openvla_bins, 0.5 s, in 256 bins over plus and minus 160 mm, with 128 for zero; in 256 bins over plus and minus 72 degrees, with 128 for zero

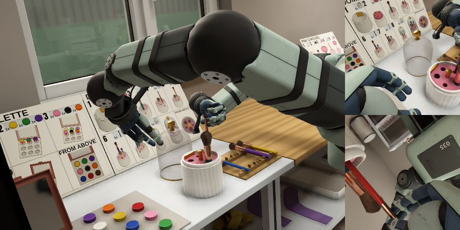R 94 18 891, -46 26 -85, 88 2 -47, 4, tips 13 31 104, 20 46 106, 6 47 105, -8 36 47. L -39 60 771, 68 67 29, 39 0 -92, 22, tips 13 -22 105, 20 -57 105, 5 -57 105, -9 -34 56. Base. Camera 469, -12 -95 -28

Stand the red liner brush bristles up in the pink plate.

133 164 140 127 128 128 0 128 128 128 128 128 128 128 128 128 128 128 128 128 128 128 128 128 128 68 128 128 128 128 128 128 128 128 128 128 128 128 128 128 128
